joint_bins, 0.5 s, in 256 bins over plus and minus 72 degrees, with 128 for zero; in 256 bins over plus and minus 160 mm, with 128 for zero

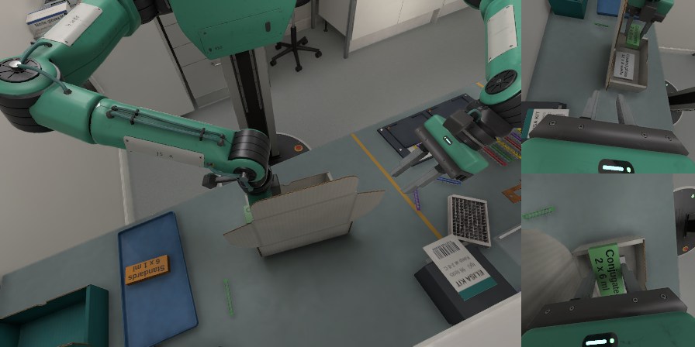R joints 94 23 -111 93 92 -70 161, 595 -70 115, 0 0 -100, -100 2 0, 47. L joints 79 49 -82 85 116 -67 -61, 662 209 209, 1 -64 -77, -100 -2 0, 32. Torso joints 694. Base. Camera 898 -64 689, -58 1 -81, 22 96 -14

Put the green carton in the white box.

117 111 127 112 123 132 129 104 128 128 128 128 128 128 128 74 131 128 128 128
